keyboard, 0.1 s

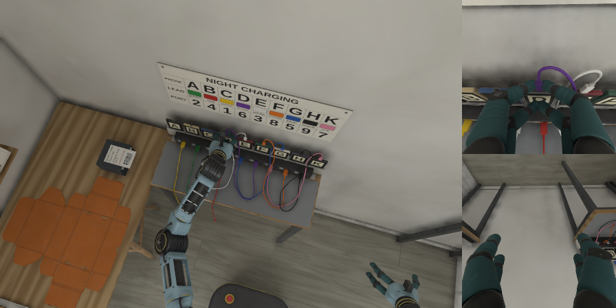R 509 1171 -1, 16 82 55, -96 0 28, 112, tips 19 -66 131, 19 66 131, -19 66 131, -19 -66 131. L -23 1235 503, 19 61 77, 97 3 -25, 5, tips 19 10 129, 19 -11 130, -19 -5 130, -19 5 130. Base. Camera 2227, 0 94 33, 100 0 0

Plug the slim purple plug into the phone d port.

L> a1 x5
